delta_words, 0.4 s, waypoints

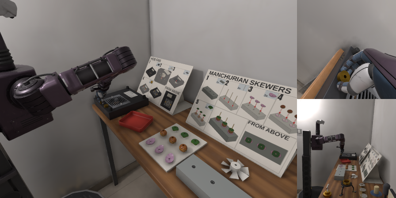R -314 428 858, 0 100 0, -60 0 80, 20, tips 12 22 104, 20 55 105, 5 55 105, -8 36 47, -18 35 43. Base. Camera 491, -2 44 90, 100 5 0

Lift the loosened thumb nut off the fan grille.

R right 0 open 10t500493500i500507500m500507500r500500500l500500500 B500500500
